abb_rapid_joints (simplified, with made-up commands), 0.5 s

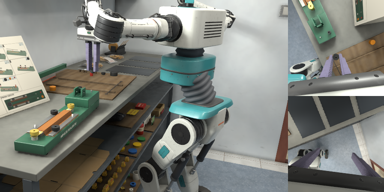R joints 108 81 -85 113 -78 109 -138, 360 -399 198, 0 0 -100, -13 -99 0, 128. L joints 78 98 -62 131 102 -100 136, 282 396 146, 0 0 -100, 98 18 0, 24. Torso joints 325. Base. Camera -666 1231 428, 59 -75 -30, -77 -63 5
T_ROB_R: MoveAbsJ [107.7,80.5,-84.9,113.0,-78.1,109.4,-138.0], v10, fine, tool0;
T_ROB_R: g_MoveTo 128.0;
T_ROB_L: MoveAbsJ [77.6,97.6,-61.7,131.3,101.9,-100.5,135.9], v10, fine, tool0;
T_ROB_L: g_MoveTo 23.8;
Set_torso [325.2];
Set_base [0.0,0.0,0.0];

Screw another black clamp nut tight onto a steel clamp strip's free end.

T_ROB_R: MoveAbsJ [107.7,80.5,-84.9,113.1,-78.1,109.4,-138.0], v10, fine, tool0;
T_ROB_L: MoveAbsJ [81.9,120.1,-68.1,125.7,101.8,-99.3,127.7], v300, fine, tool0;
T_ROB_L: g_MoveTo 0.4;
